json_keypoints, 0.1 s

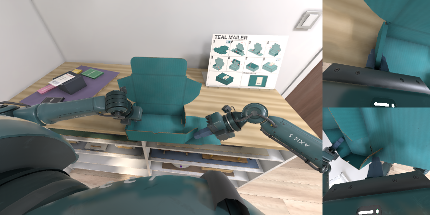R 413 -4 40, -19 67 -71, 19 -68 -70, 0. L 399 287 26, 41 13 -90, 29 -96 0, 9. Base. Head 22 45. Camera 105 30 473, 66 26 -71, 37 -93 0
{"right": {"points": [436.2, -85.0, 125.2, 411.0, 2.9, 46.8, 414.9, -10.8, 32.7]}, "left": {"points": [350.1, 271.8, 134.8, 403.7, 273.4, 26.4, 395.2, 301.1, 26.5]}, "base": [0.0, 0.0, 0.000], "head": [0.380, 0.786]}

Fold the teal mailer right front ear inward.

{"right": {"points": [445.6, -57.8, 126.2, 421.2, 30.3, 47.8, 425.2, 16.7, 33.8]}, "left": {"points": [349.4, 271.8, 134.6, 401.9, 276.7, 26.3, 396.2, 296.4, 26.4]}, "base": [0.0, 0.1, 0.000], "head": [0.377, 0.785]}
